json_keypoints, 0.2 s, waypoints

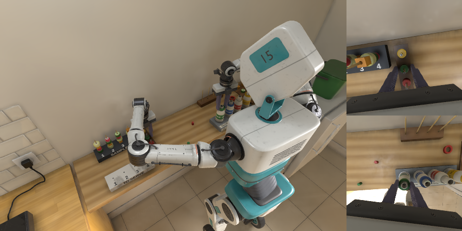R 384 -32 113, 0 0 -100, -10 -99 0, 39. L 468 423 5, 0 0 -100, 12 -99 0, 45. Base. Camera -282 566 921, 65 -28 -71, -43 -90 -4
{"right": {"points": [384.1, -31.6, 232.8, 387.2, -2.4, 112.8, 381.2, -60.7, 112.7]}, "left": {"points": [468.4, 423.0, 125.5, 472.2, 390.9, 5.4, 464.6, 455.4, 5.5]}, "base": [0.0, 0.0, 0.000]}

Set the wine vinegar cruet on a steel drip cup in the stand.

{"right": {"points": [383.9, -31.7, 223.8, 386.7, -7.3, 103.8, 381.7, -55.9, 103.7]}, "left": {"points": [468.1, 423.3, 125.8, 472.1, 391.2, 5.8, 464.5, 455.7, 5.8]}, "base": [-0.1, 0.0, 0.000]}
